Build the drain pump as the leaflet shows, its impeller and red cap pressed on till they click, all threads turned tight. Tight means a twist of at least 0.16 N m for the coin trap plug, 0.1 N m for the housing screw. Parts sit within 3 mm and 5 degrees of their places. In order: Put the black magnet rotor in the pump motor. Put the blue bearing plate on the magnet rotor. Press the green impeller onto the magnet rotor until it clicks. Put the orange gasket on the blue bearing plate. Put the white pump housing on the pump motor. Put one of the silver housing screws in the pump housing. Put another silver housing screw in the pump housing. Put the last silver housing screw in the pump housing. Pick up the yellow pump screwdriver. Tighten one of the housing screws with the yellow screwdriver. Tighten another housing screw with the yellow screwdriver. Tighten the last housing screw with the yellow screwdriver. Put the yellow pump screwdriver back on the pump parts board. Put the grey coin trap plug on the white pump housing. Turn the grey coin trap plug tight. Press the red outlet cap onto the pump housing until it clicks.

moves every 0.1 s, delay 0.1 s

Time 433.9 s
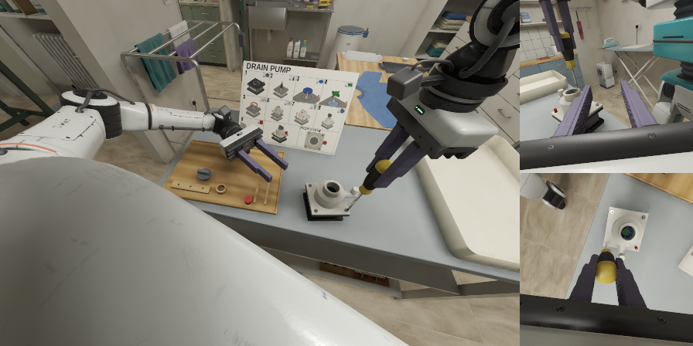C552 R563576305500600499505501600029e605506243 L513591320568505427427500432050e416553327 E532552

R501499500501445500500
R500499500500442500500
R501500500500442500500
R501500500500442500500
R501500500500442500500
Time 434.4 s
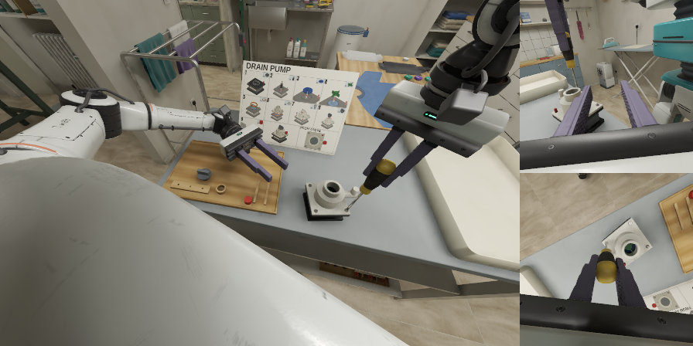C552 R563576305500600500424500565029e606510243 L513591320568505427427500432050e416553327 E532552

R500500500500441500500
R500500501500441500500e501505501
R501500501500442500500
R501500500500442500500
R500500500500441500500
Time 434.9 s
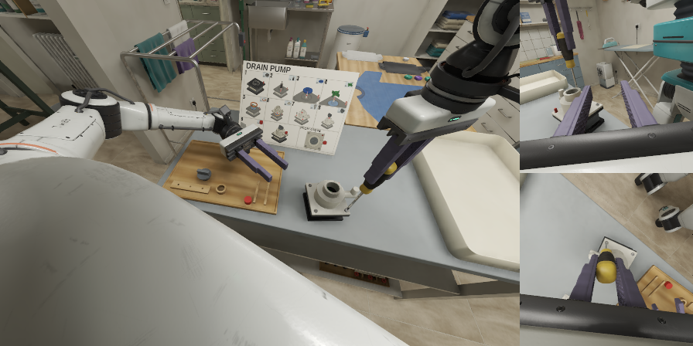C552 R563576305500600500408500460029e607515244 L513591320568505427427500432050e416553327 E532552

R500500501500441500500
R499500501500442500500
R499500500500442500500
R499500500500441500500
R500500500500441500500e500503501
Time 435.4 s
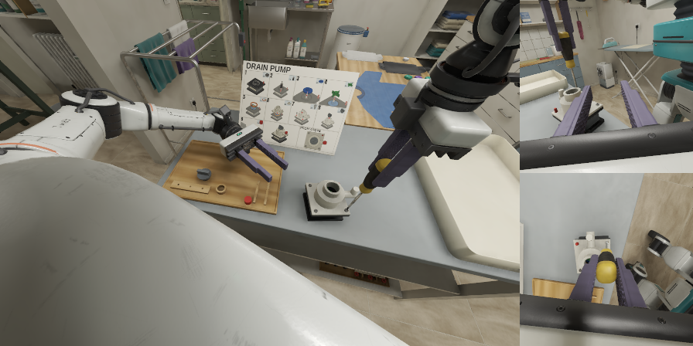C552 R563576306500600500484500401029e607519245 L513591320568505427427500432050e416553327 E532552

R499499501500441500500
R499500500500442500500
R500501500500442500500
R500503500500441499500
R499505500500449499500
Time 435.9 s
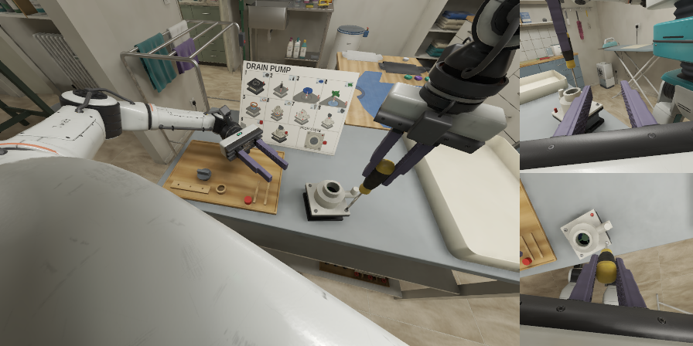C552 R563576306500600500588501453029e608522246 L513591320568505427427500432050e416553327 E532552

R499504500500491500500
R500504500500536500500
R501504500500555501500e501496498
R501504500500559501500e502494496
R501504500500560500500
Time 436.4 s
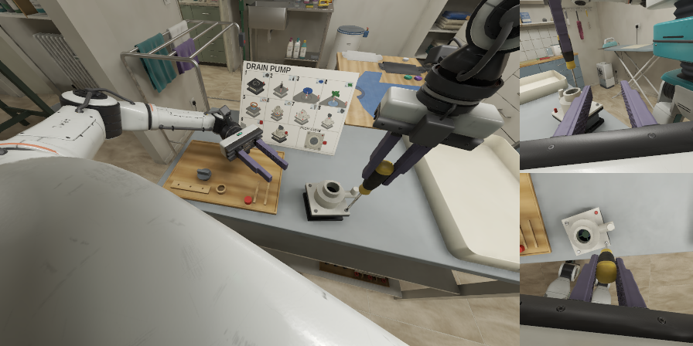C552 R563576306500600500585500448029e607522247 L513591320568505427427500432050e416553327 E532552

R500504500500560500500
R501504500500560500500
R501504500500560500500
R501504500500560500500
R501504500501560500500
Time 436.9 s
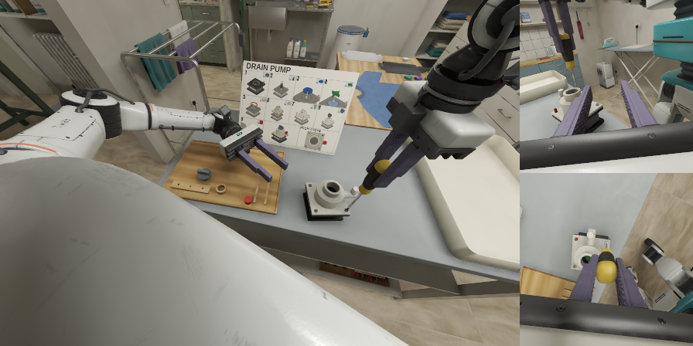C552 R563576306500600500490500400029e607519246 L513591320568505427427500432050e416553327 E532552

R501504499501560500500e501494497
R500504500500561500500e500492497
R500504500500561500500e500492497
R500504500500560500500
R500504499500560500500
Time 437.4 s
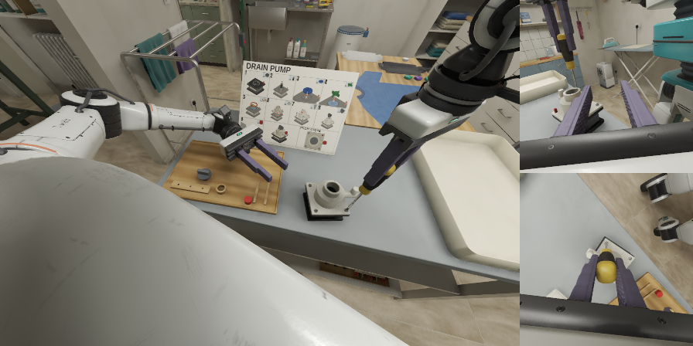C552 R563576305500600500406500466029e607515245 L513591320568505427427500432050e416553327 E532552

R500504499500560500500
R500504500500560500500
R500504500500560500500
R499504500500560499500
R499504500500560500500e497489498
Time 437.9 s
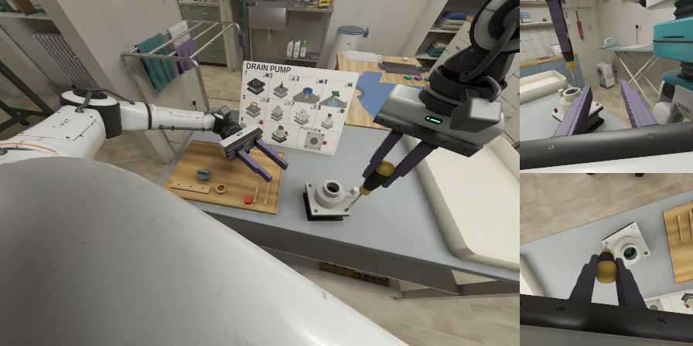C552 R563577305500600500428500570029e607512244 L513591320568505427427500432050e416553327 E532552

R500504500500560500500
R500504500500556500500
R500504500500535500500
R500504500500513500500
hold
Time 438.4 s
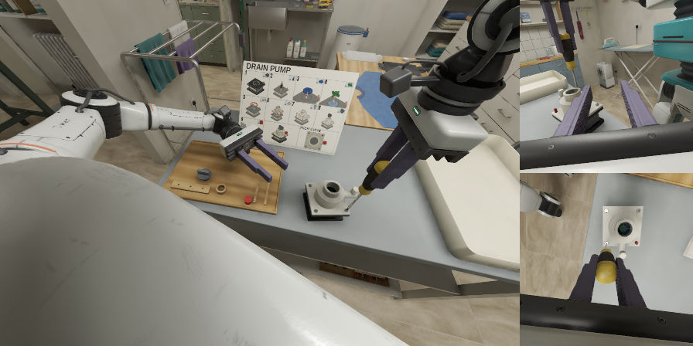C552 R563577305500600500516500599029e605507243 L513591320568505427427500432050e416553327 E532552

hold
R500500500499476500500
R501498500499451500500
R501497500500442500500
R500498500500442500500
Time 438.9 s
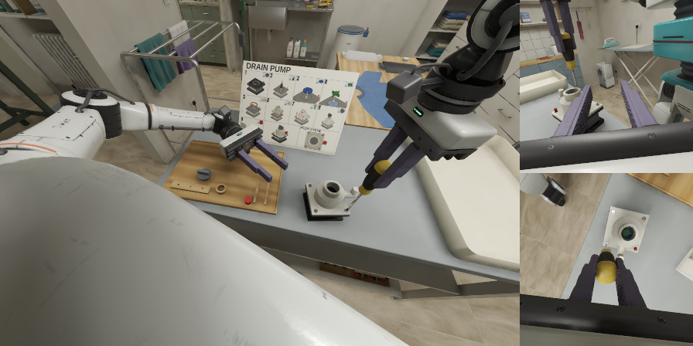C552 R563576305500600500482501598029e605509243 L513591320568505427427500432050e416553327 E532552

R501499499500442500500
R501500500500441500500
R501500500500441500500e502506500
R500500500500441500500
R500500501500442500500
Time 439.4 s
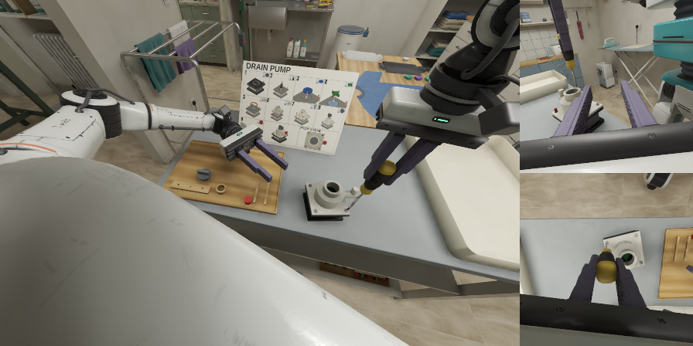C552 R563576305500600500404500526029e607513244 L513591320568505427427500432050e415553327 E532552

R500500500500442500500
R500500500500441501500
R500500500500441500500
R500500501500442500500
R499500501499441500500e499503502
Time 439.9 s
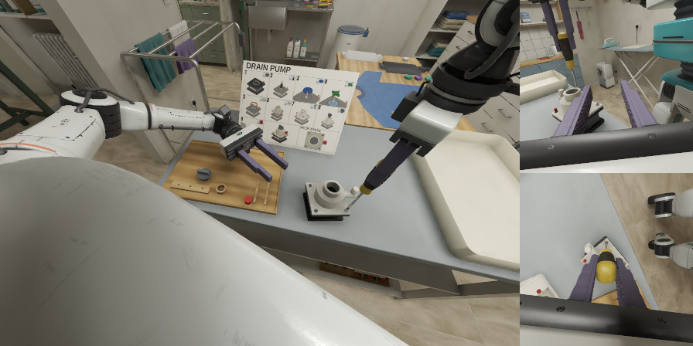C552 R563576305500600500434500425029e608518245 L513591320568505427427500432050e415553327 E532552

R500500501500441500500
R500500501500442500500
R500500500500442499500
R499500500500441500500
R499500500500441500500
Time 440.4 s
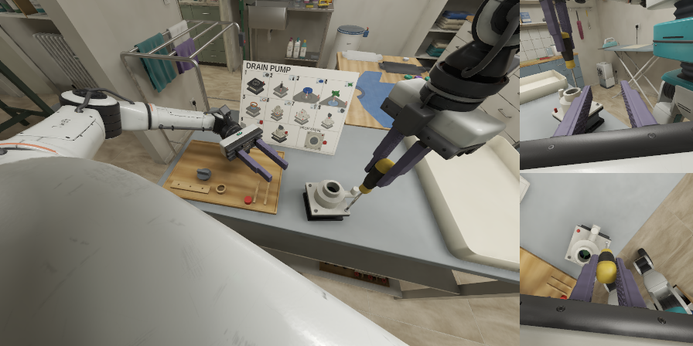C552 R563576306500600500539500408029e607521246 L513591320568505427427500432050e415553327 E532552

R500500500500441500500
R499503499500441500500
R499505500500450500500
R500504500500491500500e500499500
R500504500500535500500
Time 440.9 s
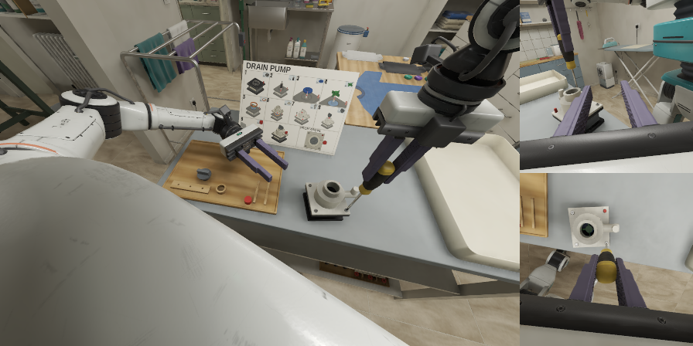C552 R563576306500600500600500491029e607524247 L513591320568505427427500432050e416553327 E532552

R500504500500556500500
R501504500500560500500
R501503500500560501500
R501503500500560501500
R501503500500560500500
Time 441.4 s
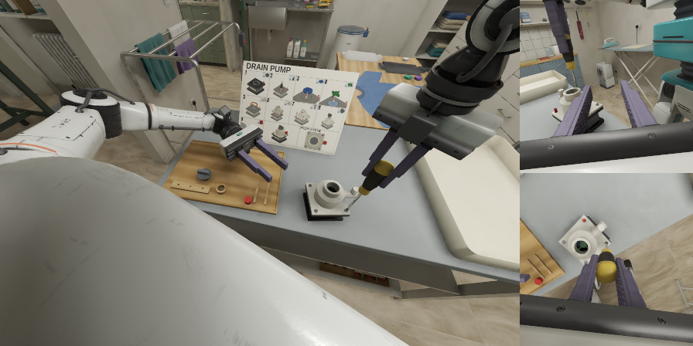C552 R563577306500600500554500416029e608522246 L513591320568505427427500432050e416553327 E532552

R500503500500560500500e501493497
R500503500500560500500
R501503500500560500500
R501503499500559500500
R500503499500560500500
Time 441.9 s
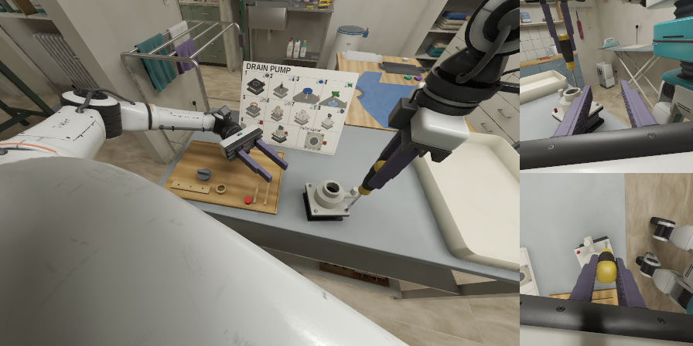C552 R563577305500600500448500415029e607519246 L513591320568505427427500432050e416553327 E532552

R500503499500560500500
R500503500500560500500
R500503500500560500500e499491497
R500503500500560500500
R500503500500560500500
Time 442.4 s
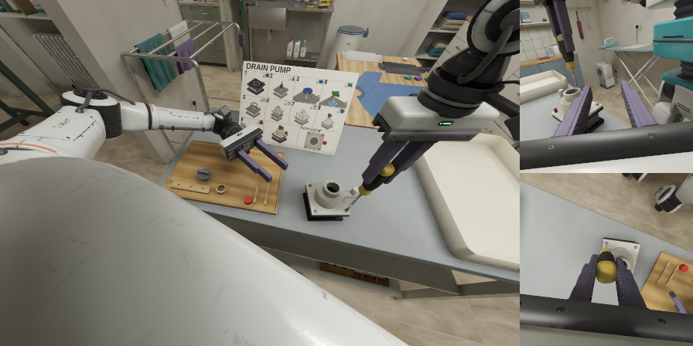C552 R563577305500600500401500510029e607515245 L513591320568505427427500432050e416553327 E532552

R500503500500560500500
R500503500500560500500
R499503500500560500500
R499503500500560500500
R500502500500551500500
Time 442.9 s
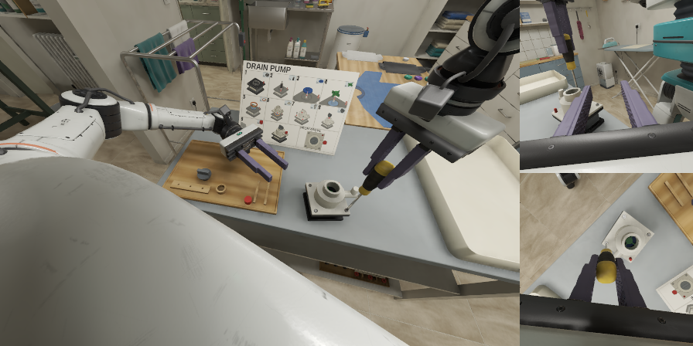C552 R563577305500600500466500594029e606511244 L513591320568505427427500432050e416553327 E532552

R500499500500510500500
R500497500500466500500e500501501
R501496500500446500500
R501498499500442500500
R501500500500442500500
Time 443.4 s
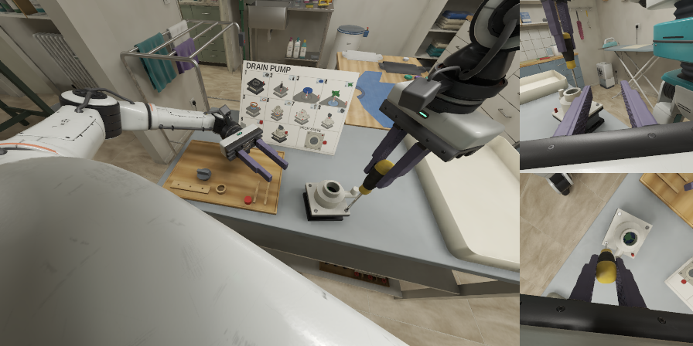C552 R563576305500600500460500592029e606510243 L513591320568505427427500432050e416553327 E532552

R500500500500441500500
R500500500500441500500
R500500500500442500500
R501500500500442500500
R501499501500441500500e500505502
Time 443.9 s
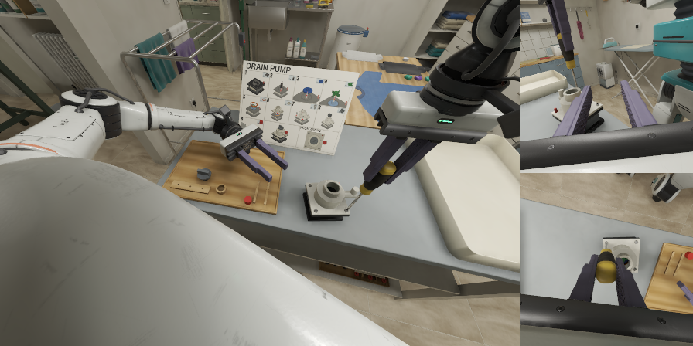C552 R563576305500600500400500504029e607516244 L513591320568505427427500432050e416553327 E532552

R500500501500441500500
R499500501500441500500
R500500500500442500500
R500500500500442500500
R500500500500441500500
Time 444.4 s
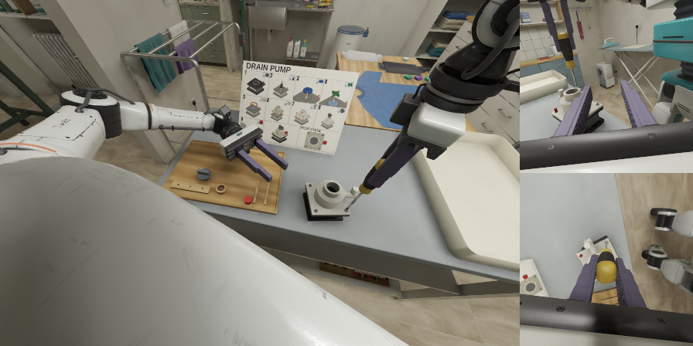C552 R563576305500600500453500412029e608519245 L513591320568505427427500432050e416553327 E532552

R500500501500441500500e499502502
R500500501500442500500
R499499500500442500500
R499500500500441499500
R499500500500441499500
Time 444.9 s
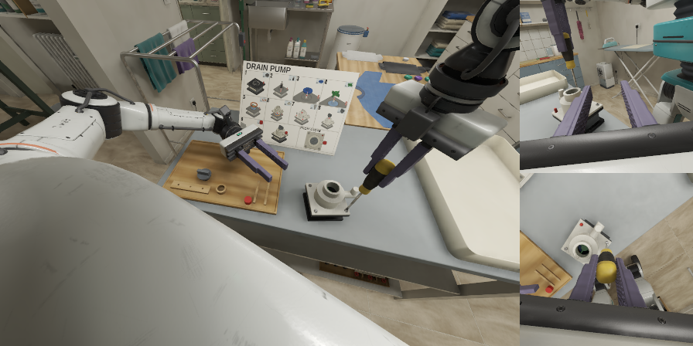C552 R563576306500600500559500419029e608522246 L513591320568505427427500432050e416553327 E532552

R499500500500441500500
R500499500500445500500
R500500500500466500500
hold
hold
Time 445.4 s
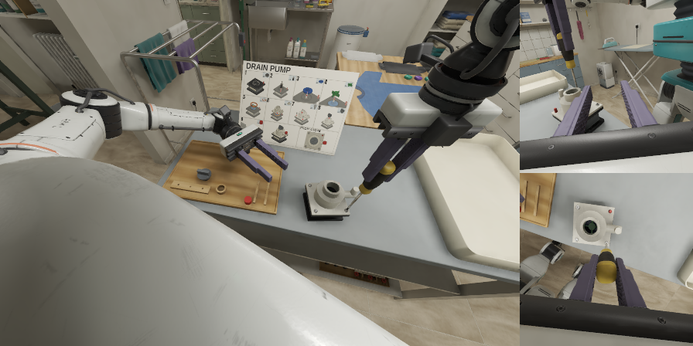C552 R563576306500600500600500502029e607524247 L513591320568505427427500432050e416553327 E532552

R500500500500500500500
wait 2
R500503499
R501505499500504500500
R501504500500524500500
R500503500500545500500
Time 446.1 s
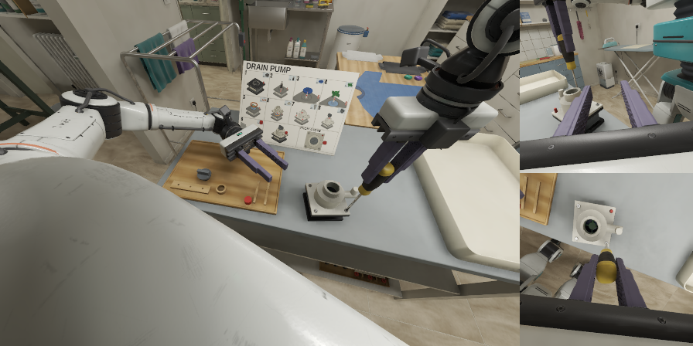C552 R563577305500600500600500501029e608525247 L513591320568505427427500432050e416553327 E532552

R500503500500554500500e500495499
R501503500500556500500
R501503500500557501500
R501503500500558501500
R501503500500557500500
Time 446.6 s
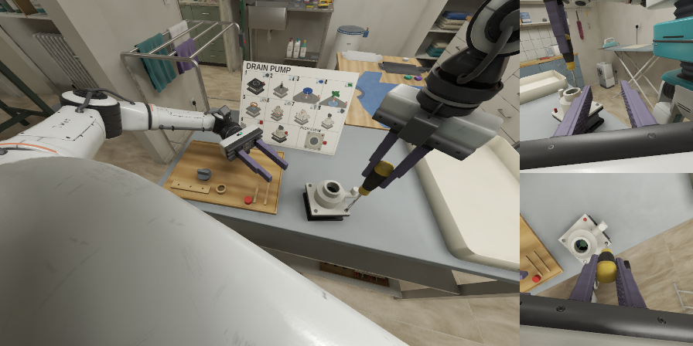C552 R563577305500600500566500425029e608523246 L513591320568505427427500432050e416553327 E532552

R501503500500557500500
R501503499500557500500e501494497
R501503499500557500500
R501505499500557500500
R501507500500557500500
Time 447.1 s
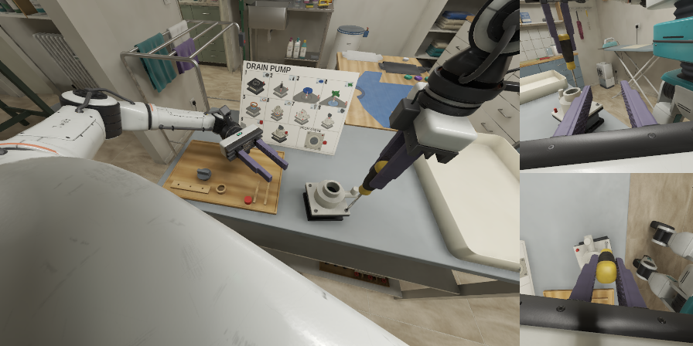C552 R563577305500600500455500411029e608520245 L513591320568505427427500432050e416553327 E532552

R500508500500557500500
R500508500500557500500
R500508499500557500500e500494498
R501508499500556500500
R501508500500553500500
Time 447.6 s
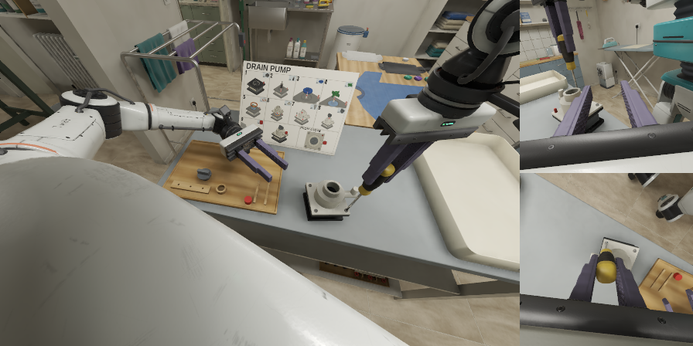C552 R563577305500600500400500497029e608517245 L513591320568505427427500432050e416553327 E532552

R501508500499549500500
R500508500499548500500
R500508499500544500500
R500508499500527500500
R501508500499510500500
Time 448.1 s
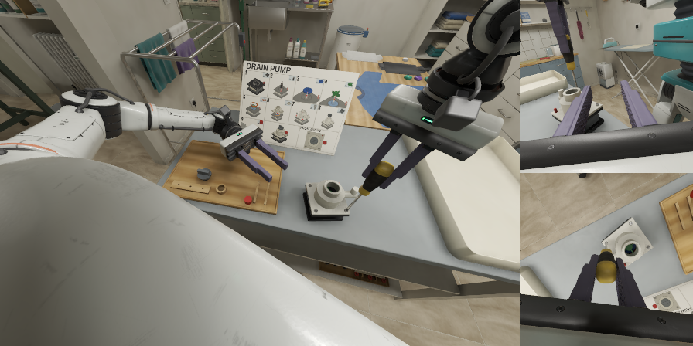C552 R563577305500600501437500578029e607514244 L513591320568505427427500432050e416553327 E532552

hold
hold
R501508499500514500500
R500508499500527500500
R500508500500531500500
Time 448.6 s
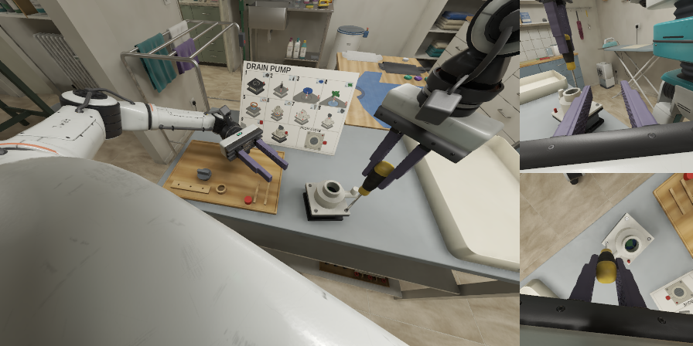C552 R563577305500600500452500588029e607513244 L513591320568505427427500432050e416553327 E532552

R500508500499530500500
R501508500499519500500
hold
hold
R501508499500514500500
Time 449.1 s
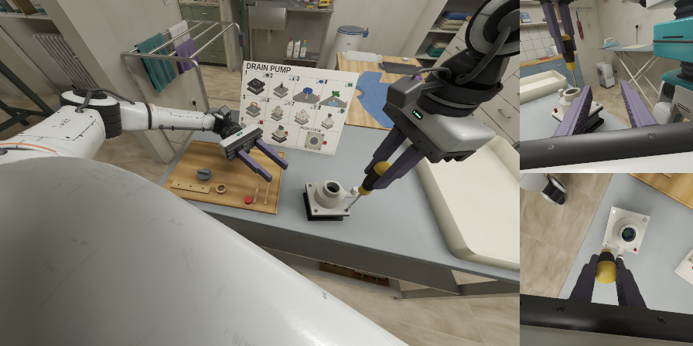C552 R563577305500600500490500599029e607512244 L513591320568505427427500432050e416553327 E532552

R501508500500528500500
R501508500499532500500e499495499
R500508500499530500500
R500508500500519500500
hold
